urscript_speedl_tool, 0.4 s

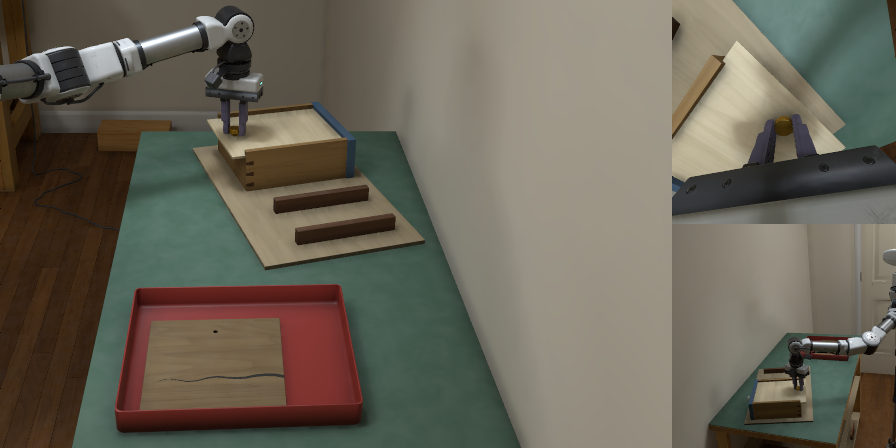R -183 760 1798, -1 100 0, -98 -1 19, 23. Base. Camera 865, 2 48 88, 100 -4 0

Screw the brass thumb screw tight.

speedl(in_tool([0.000, 0.000, 0.000, 0.00, 0.00, 2.24]), a=5)
rq_move(254)
set_base([0.000, 0.000, 0.000])
